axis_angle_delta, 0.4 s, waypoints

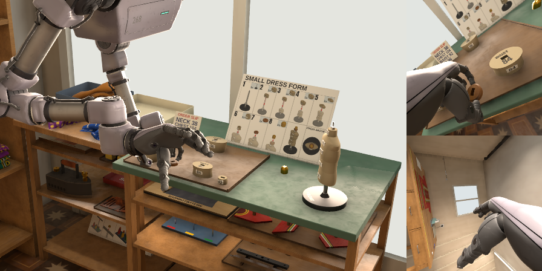R 381 -298 401, 80 -52 -32, 58 49 65, 96, tips 15 -12 123, 26 105 124, 5 106 125, -16 106 122, -40 102 103. L -81 329 40, 0 0 -100, 12 -99 0, 20, tips 15 -22 108, 23 -71 109, 5 -44 65, -12 -41 57, -27 -39 53. Base. Camera 937 -1163 896, -47 80 -38, 86 52 2

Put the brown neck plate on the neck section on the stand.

right rotation: 0.27 0.89 -0.36 0.2; thumb: 0.0 0.0 0.0; index: 0.0 0.0 0.0; ring: 0.0 0.0 0.0
left position: 0.0 0.0 1.3; rotation: 0.65 -0.74 -0.19 0.1; gripper: 0.6; thumb: 0.1 -0.6 -0.1; index: 0.0 0.6 -0.2; middle: 0.0 -0.1 -0.2; ring: 0.0 -0.2 -0.1; little: 0.0 -0.1 -0.2
base: 0.0 0.0 0.0
